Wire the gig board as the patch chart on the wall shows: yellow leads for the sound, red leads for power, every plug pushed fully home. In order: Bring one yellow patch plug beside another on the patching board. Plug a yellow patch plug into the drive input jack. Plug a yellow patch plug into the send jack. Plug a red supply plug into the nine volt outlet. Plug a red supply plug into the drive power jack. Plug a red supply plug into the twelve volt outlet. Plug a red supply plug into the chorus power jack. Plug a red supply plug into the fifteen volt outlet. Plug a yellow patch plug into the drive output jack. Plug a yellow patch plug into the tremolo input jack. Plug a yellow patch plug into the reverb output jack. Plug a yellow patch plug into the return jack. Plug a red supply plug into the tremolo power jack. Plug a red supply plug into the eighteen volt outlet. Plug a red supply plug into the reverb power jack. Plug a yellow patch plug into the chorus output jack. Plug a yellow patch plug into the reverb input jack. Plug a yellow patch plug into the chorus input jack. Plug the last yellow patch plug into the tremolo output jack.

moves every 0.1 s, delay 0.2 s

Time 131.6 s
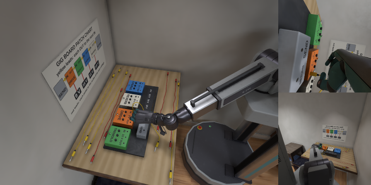C546 R494693397465553577407482469009t517528604i518568605m506536587r492531579l482533571e560658378

R507488494489501502500
R507488494490500503500
R507487495490500503500
R507488495489501502500
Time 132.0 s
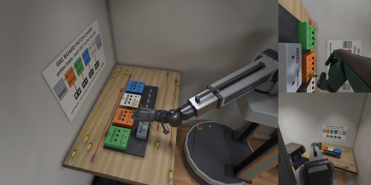C546 R497688393463564568407475473009t517528604i518568605m506536587r492531579l482533571e564652379

R508489494489501502500
R509490493489500502500
R509490493489500501500
R509491493489500501500
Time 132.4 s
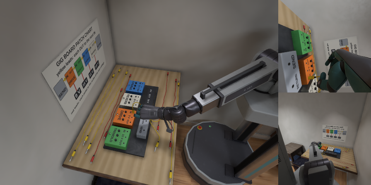C546 R501683390462572557408468479009t517528604i518568605m506536587r492531579l482533571e569647380

R510494492489500501500
R511496491489500501500
R511496491489500500500
R511498491489501500500
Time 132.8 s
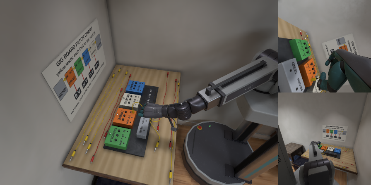C546 R505680386460580545408463484009t517528604i518568605m506536587r492531579l482533571e573643381

R511503491488501499500
R511507492488501499500
R511507492489500498500
R510508492489501498500
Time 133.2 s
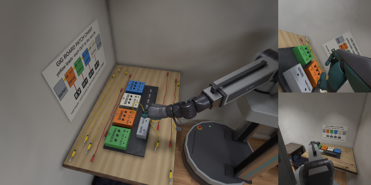C546 R510681381461587532408462491009t517528604i518568605m506536587r492531579l482533571e578641381

R509511493489502497500
R508513494489502497500
R508513494489502497500
R507514494489502497500
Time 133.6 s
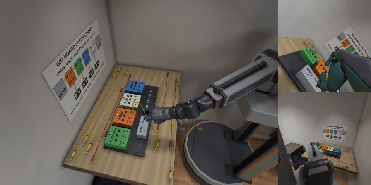C546 R515685377465592518407464499009t517528604i518568605m506536587r492531579l482533571e581643382

R506515495489502496500
R505515496489503496500
R506516497489503496500
R506516497490503496500
